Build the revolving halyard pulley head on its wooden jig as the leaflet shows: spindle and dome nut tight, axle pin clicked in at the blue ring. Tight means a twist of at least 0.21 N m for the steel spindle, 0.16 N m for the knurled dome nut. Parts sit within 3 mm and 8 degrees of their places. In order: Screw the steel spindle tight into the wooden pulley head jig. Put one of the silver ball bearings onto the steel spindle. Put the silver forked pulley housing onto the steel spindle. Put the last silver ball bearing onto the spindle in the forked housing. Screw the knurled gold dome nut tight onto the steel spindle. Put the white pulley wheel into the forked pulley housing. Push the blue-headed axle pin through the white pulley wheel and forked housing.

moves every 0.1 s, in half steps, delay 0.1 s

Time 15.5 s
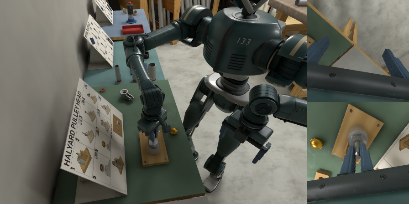C544 R495658363500600499418500442011e476598435 L564637335500600500565500424110e635590313

R500502500501612502500
R500502500503612501500
R500502500503612501500
R500502500501612502500
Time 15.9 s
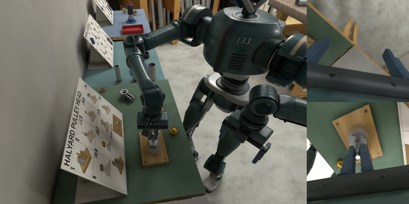C544 R495659363500600500402500522011e476598435 L564637335500600500565500424110e635590313

R500502500501612502500
R500502500501610502500
R500502500501612502500
R500502500501612502500
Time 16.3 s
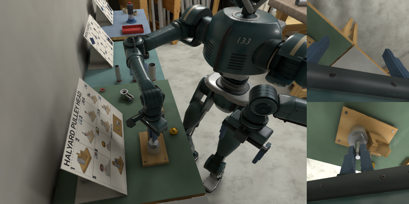C544 R495659363500600500461500592011e476599435 L564637335500600500565500424110e635590313

R500502500501612502500
R500502500501612502500
R500502500503610501500
R500502500503610501500
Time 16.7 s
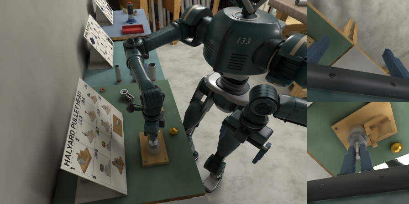C544 R495659363501600500532500595011e476600435 L564637335500600500565500424110e635590313

R500502500503612501500
R500502500503604501500
R500502500500566500500
hold
